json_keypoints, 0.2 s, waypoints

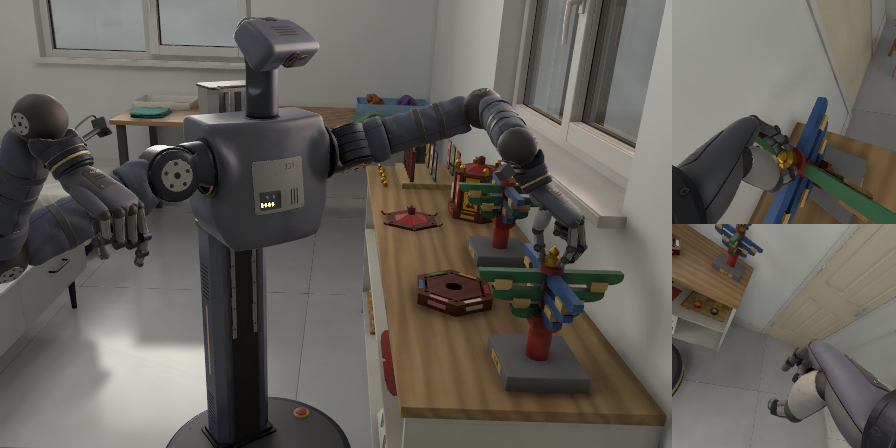R 341 -401 332, 1 0 -100, 82 57 0, 29, tips 15 16 125, 15 77 126, 7 43 74, -10 40 66, -22 39 59. L 591 325 252, 0 0 -100, -95 -31 0, 22, tips 16 -28 125, 24 -64 126, 6 -65 125, -10 -40 59, -21 -39 53. Base. Camera 1184 -625 694, -76 55 -35, 58 81 3
{"right": {"points": [340.3, -400.7, 451.9, 320.7, -415.2, 331.8, 361.1, -387.3, 331.9], "thumb": [15.1, 15.9, 124.5], "index": [14.6, 77.0, 125.8], "middle": [6.6, 43.1, 73.8], "ring": [-10.0, 39.8, 65.6], "little": [-21.7, 39.1, 59.3]}, "left": {"points": [591.0, 324.8, 372.3, 570.7, 318.7, 252.3, 610.3, 331.6, 252.2], "thumb": [16.2, -27.6, 124.5], "index": [24.0, -63.5, 125.6], "middle": [6.5, -65.1, 124.9], "ring": [-9.5, -40.0, 58.7], "little": [-21.0, -39.4, 53.3]}, "base": [0.0, 0.0, 0.000]}

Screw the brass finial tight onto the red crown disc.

{"right": {"points": [340.1, -400.7, 452.0, 320.5, -415.3, 332.0, 361.0, -387.3, 332.0], "thumb": [14.9, 16.1, 124.5], "middle": [6.6, 43.1, 73.9], "ring": [-10.0, 39.8, 65.7], "little": [-21.3, 39.6, 58.6]}, "left": {"points": [591.3, 326.8, 372.1, 577.9, 327.5, 252.2, 604.5, 325.2, 252.1], "thumb": [16.2, -46.0, 119.4], "index": [22.2, -53.3, 122.6], "middle": [6.3, -57.2, 121.9], "ring": [-9.5, -41.0, 57.3], "little": [-21.0, -40.4, 52.0]}}
